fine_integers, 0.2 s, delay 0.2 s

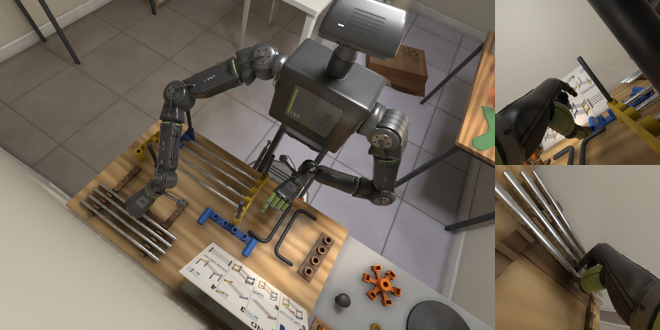R 610 -372 27, 9 -42 -90, 99 0 10, 0, tips 15 37 124, 16 58 125, 7 44 66, -10 40 58, -21 40 53. L 340 40 122, 75 -13 -64, -63 11 -77, 50, tips 15 -3 124, 15 -91 125, 7 -44 74, -10 -41 66, -21 -39 59. Base. Camera 682 55 1037, -43 -17 -89, -55 83 11
61004,-37207,2708,19582,19187,-3304,0,1499,3655,12416,1577,5846,12506,660,4380,6578,-1001,4005,5824,-2144,4035,5314,33965,4034,12157,-15667,18714,-8679,4963,1493,-266,12436,1486,-9107,12534,664,-4353,7378,-970,-4062,6582,-2136,-3869,5946,0,0,0

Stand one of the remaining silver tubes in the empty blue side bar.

61175,-38015,6882,19694,19717,-2511,0,1606,5009,11960,1765,4536,12043,665,4484,6226,-1063,4180,5633,-2154,4184,5109,33958,4045,12161,-15665,18713,-8677,4939,1565,-252,12438,1558,-9124,12537,666,-4362,7341,-972,-4067,6538,-2063,-3927,5974,2,3,2
